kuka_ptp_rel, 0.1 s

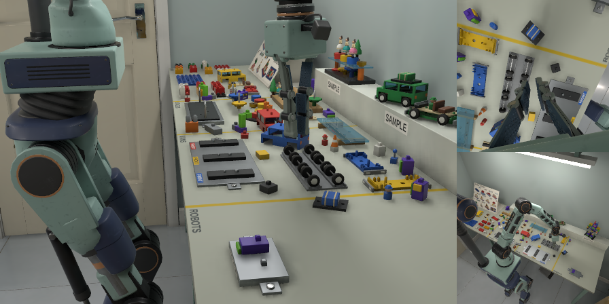R joints 10 38 -30 110 28 36 4, 422 -272 111, 2 -5 -100, -87 -49 1, 16. Torso joints 403. Base. Camera 183 -1118 349, 13 94 -32, 99 -14 -1

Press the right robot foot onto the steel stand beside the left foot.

PTP_REL {A1 -2.93, A2 -0.67, A3 0.94, A4 0.80, A5 -0.80, A6 -1.02, A7 0.42}
